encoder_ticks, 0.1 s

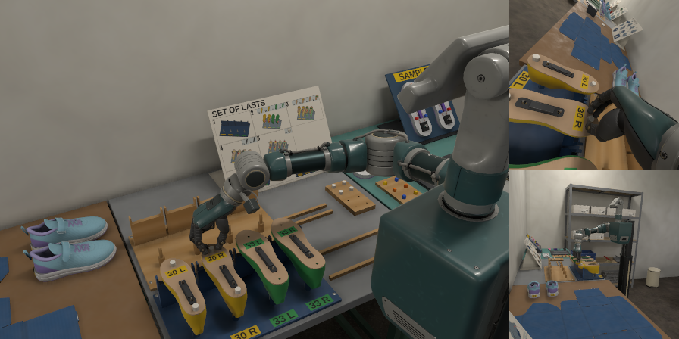R joints 76 14 -85 83 75 -52 4, 548 172 126, 0 2 -100, 40 92 2, 16, tips 15 31 125, 24 63 126, 6 62 125, -10 42 57, -22 41 52. Torso joints 714. Base. Camera -223 546 880, 71 -46 -53, -56 -83 -3
2916,2202,1078,2997,2898,1457,2088,16,15,31,125,24,63,126,6,62,125,-10,42,57,-22,41,52,714,0,0,2048

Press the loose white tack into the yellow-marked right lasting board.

2916,2202,1078,2997,2898,1457,2088,15,15,32,125,24,62,126,6,62,125,-10,41,61,-21,39,58,714,0,0,2048
